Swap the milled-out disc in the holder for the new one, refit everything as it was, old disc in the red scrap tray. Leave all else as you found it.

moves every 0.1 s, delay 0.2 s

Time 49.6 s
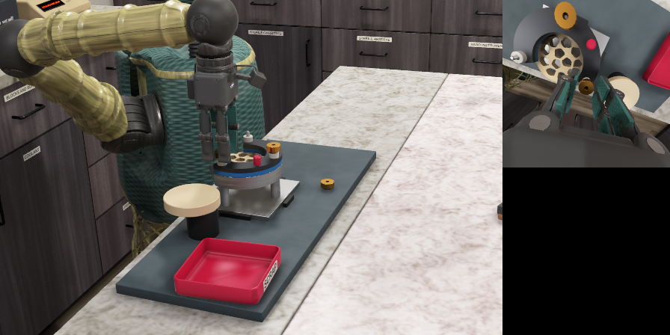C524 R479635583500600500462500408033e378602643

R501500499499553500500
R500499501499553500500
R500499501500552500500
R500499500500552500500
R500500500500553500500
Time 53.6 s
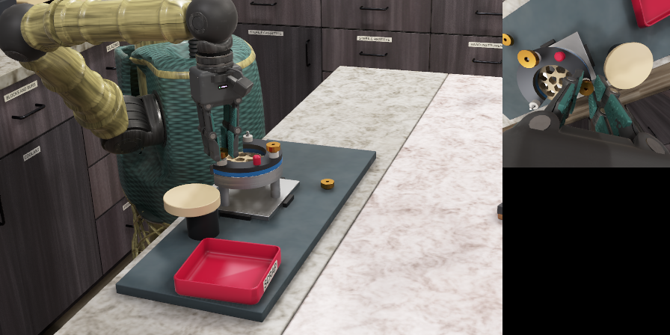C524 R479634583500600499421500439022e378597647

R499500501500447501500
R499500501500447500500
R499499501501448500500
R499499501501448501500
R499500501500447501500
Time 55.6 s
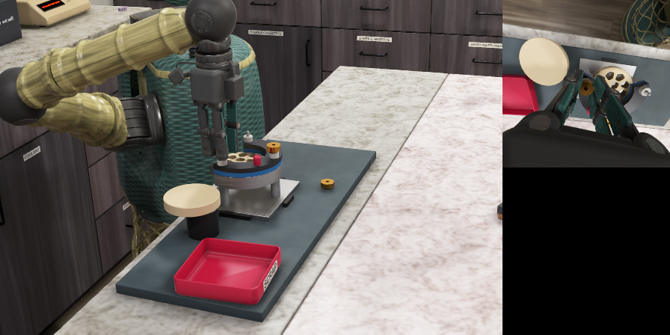C524 R478634583500600500552500586021e377623630

R500499500
hold
R500499500
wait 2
R502491499500508501500e505486506
R505483495500519501500e511477510
R513480486499534500500e522477508
R522484477499546500500
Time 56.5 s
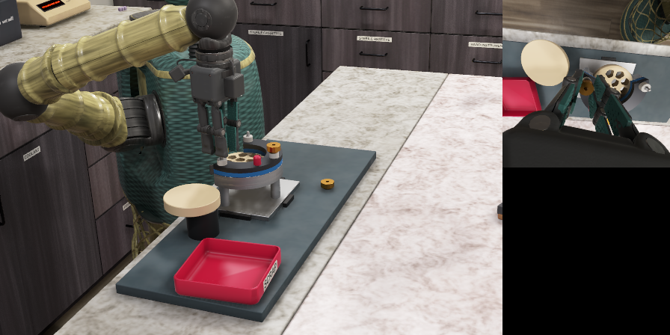C524 R479631582500600501559500581021e378620631

R529491467499553500500
R533497463499555500500
R534501463499556500500
R532505464499556501500
R526513470499555501500
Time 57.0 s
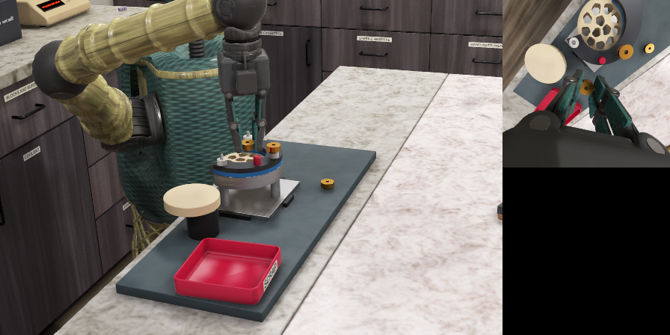C524 R495626566500600501600500492021e405611634

R521522477498555500500
R514530484498553500500
R509535489499552500500
R506538492500550500500
R504540495500549500500
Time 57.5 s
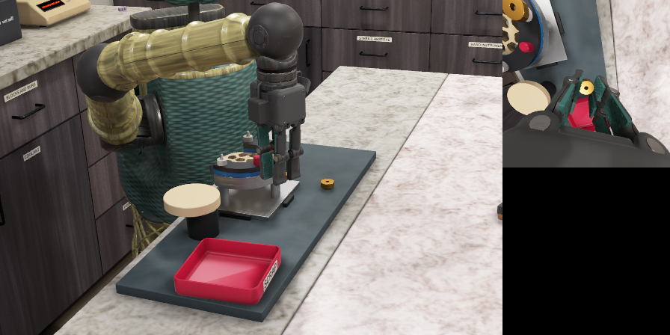C524 R505636555500600500553500415021e420614633

R503540497499545500500
R502535499499539500500
R501526500500528499500
R500517501500513499500
R499509500
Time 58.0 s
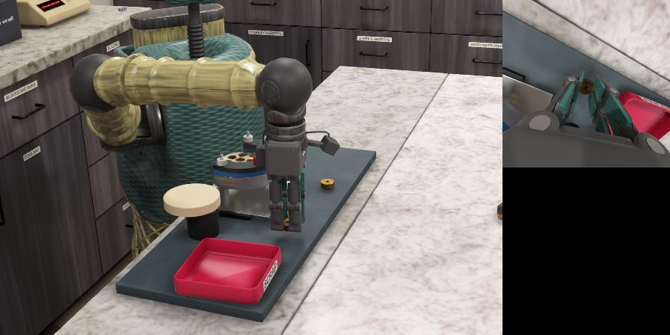C524 R507657553499600500474499404021e417618630

R500503501500500500500
R501502500
hold
hold
R501502500500500500517
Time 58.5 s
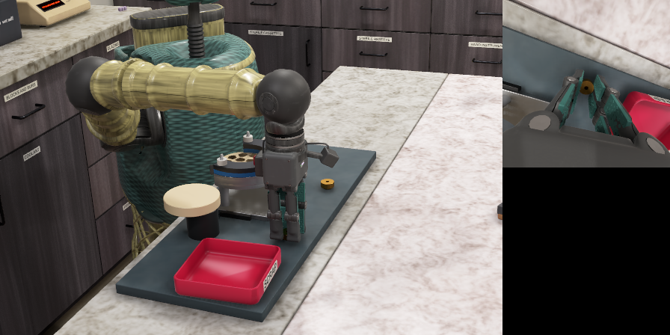C524 R507660553500600500467500405021e416619629

hold
hold
hold
R500493501500502500500
R500484501500506500500
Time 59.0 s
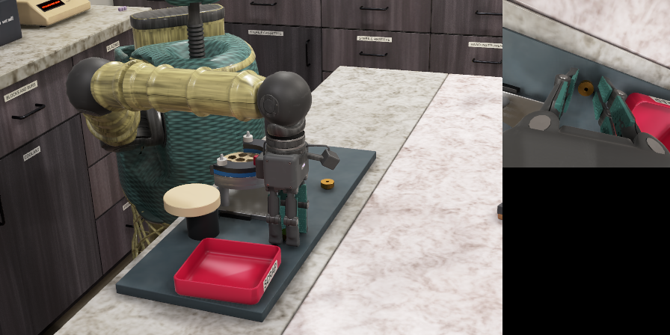C524 R507661553500600500467500405038e416619629

R500474501500519500500
R500465502500537500500
R500461503500549500500e517478514
R500461504500553500500
R500463507500554501500
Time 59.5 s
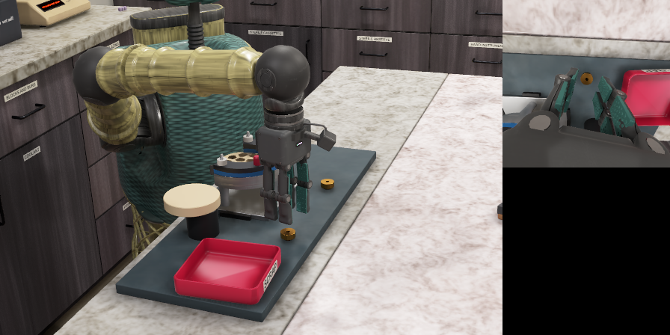C524 R507648553500600500433500426038e419615632

R500466509500553501500
R499471512499552500500e507477516
R499475516499550500500e501475519
R497480521500549500500e494475519
R497488526500548500500
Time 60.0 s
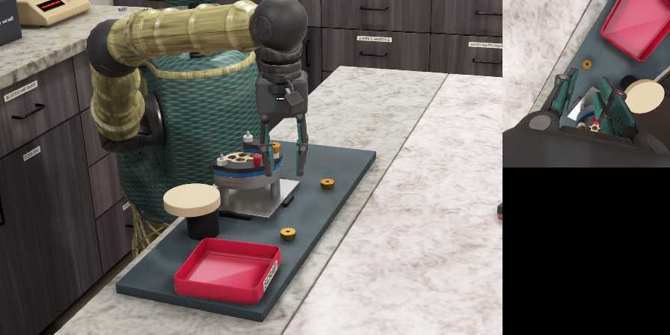C524 R506630558500600500401500516038e425603641

R497494530500546500500
R496497535500547500500
R497498537501547500500
R497501537501548500500
R496504534500549500500
